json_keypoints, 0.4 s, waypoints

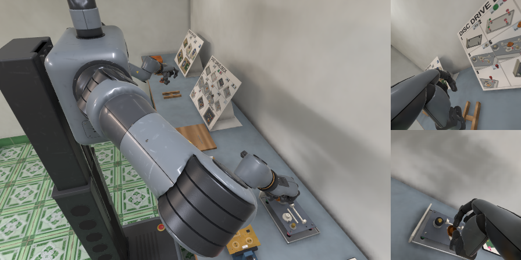R 525 -291 105, 14 6 -99, 97 -22 13, 0, tips 17 35 107, 25 56 109, 6 45 63, -14 42 56. L 359 619 150, 20 28 -94, -74 -59 -33, 20, tips 17 -21 108, 26 -71 109, 6 -44 74, -13 -40 66. Base. Camera 132 -642 714, 23 77 -60, 96 -29 0
{"right": {"points": [508.2, -297.9, 223.5, 515.5, -288.6, 103.7, 534.9, -292.9, 106.2], "thumb": [17.1, 34.6, 107.5], "index": [24.7, 55.8, 108.8], "middle": [5.6, 44.9, 62.9], "ring": [-13.5, 42.5, 56.5]}, "left": {"points": [335.7, 585.9, 262.9, 344.7, 607.7, 143.6, 373.9, 631.2, 156.8], "thumb": [17.4, -21.5, 107.6], "index": [26.2, -71.5, 108.6], "middle": [5.6, -43.8, 74.4], "ring": [-13.1, -40.4, 66.3]}, "base": [0.0, 0.0, 0.000]}

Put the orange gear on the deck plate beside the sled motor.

{"right": {"points": [539.2, -344.8, 187.3, 532.9, -341.7, 67.1, 552.4, -347.2, 67.6], "thumb": [18.2, 39.8, 105.0], "index": [24.8, 50.3, 106.4], "middle": [5.6, 44.4, 63.6], "ring": [-13.2, 41.3, 57.4]}, "left": {"points": [335.0, 587.5, 263.6, 344.0, 607.7, 143.9, 374.0, 631.4, 157.1], "thumb": [17.5, -21.5, 107.6], "middle": [5.6, -44.6, 73.6], "ring": [-13.4, -40.8, 66.1]}, "base": [0.0, 0.0, -0.001]}
